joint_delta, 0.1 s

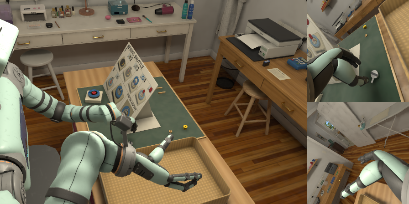R joints 4 101 40 135 -146 96 -39, 413 -355 525, 93 34 -13, 27 -88 -38, 81, tips 13 -10 103, 18 89 104, 3 90 105. L joints 28 21 -31 111 44 -131 113, 470 164 80, 4 1 -100, -87 -49 -4, 38, tips 13 -14 105, 17 -65 106, 4 -65 105. Torso joints 330. Base. Camera 179 -686 979, 33 71 -62, 93 -36 8

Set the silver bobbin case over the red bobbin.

R500501500501500500501500 L507492490471499516493500t500500500i500500500m500501500 B500500500
